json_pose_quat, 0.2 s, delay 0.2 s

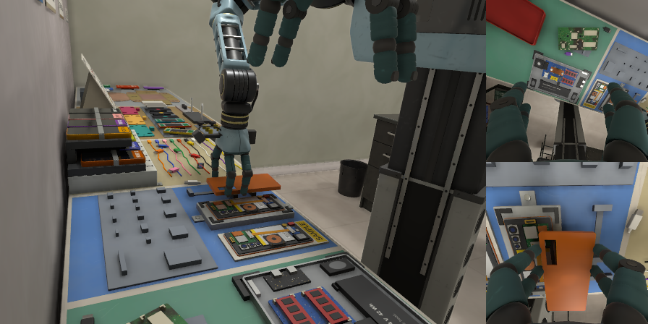R 217 -334 55, -2 -5 -100, -36 -93 5, 72, tips 19 -43 131, 19 44 131, -19 44 131, -19 -44 131. L 449 22 350, 0 0 -100, 0 -100 0, 112, tips 19 66 131, 19 -66 131, -19 -66 131, -19 66 131. Base. Camera 726 201 356, -68 -66 -32, -71 70 7
{"right": {"position": [0.217, -0.334, 0.055], "rotation": [0.025, 0.983, -0.184, -0.004], "gripper": 0.072, "thumb": [0.019, -0.043, 0.131], "index": [0.019, 0.044, 0.131], "middle": [-0.019, 0.044, 0.131], "ring": [-0.019, -0.044, 0.131]}, "left": {"position": [0.449, 0.022, 0.350], "rotation": [0.001, -1.000, 0.000, 0.000], "gripper": 0.112, "thumb": [0.019, 0.066, 0.131], "index": [0.019, -0.066, 0.131], "middle": [-0.019, -0.066, 0.131], "ring": [-0.019, 0.066, 0.131]}, "base": [0.000, 0.000, 0.000]}

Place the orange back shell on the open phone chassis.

{"right": {"position": [0.235, -0.294, 0.043], "rotation": [0.003, 0.986, -0.166, 0.002], "gripper": 0.057, "thumb": [0.019, -0.035, 0.131], "index": [0.019, 0.031, 0.131], "middle": [-0.019, 0.031, 0.131], "ring": [-0.019, -0.032, 0.131]}}
